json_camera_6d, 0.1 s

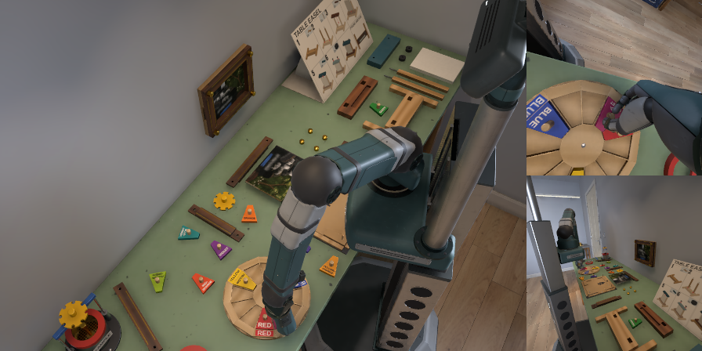R 40 386 1440, -24 5 97, 38 92 5, 0, tips 19 39 123, 18 60 109, 6 44 74. Base. Camera 1424, -3 -60 -80
{"arm": {"position": [0.040, 0.386, 1.440], "rotation": [0.892, -0.381, 0.244, 0.381, 0.923, 0.048], "gripper": 0.000, "thumb": [0.019, 0.039, 0.123], "index": [0.018, 0.060, 0.109], "middle": [0.006, 0.044, 0.074]}, "base": [0.000, 0.000, 0.000]}

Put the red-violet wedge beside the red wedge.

{"arm": {"position": [0.040, 0.388, 1.444], "rotation": [0.892, -0.381, 0.244, 0.381, 0.923, 0.048], "gripper": 0.000, "thumb": [0.020, 0.045, 0.121], "index": [0.018, 0.057, 0.108], "middle": [0.006, 0.044, 0.074]}, "base": [0.000, 0.000, 0.000]}
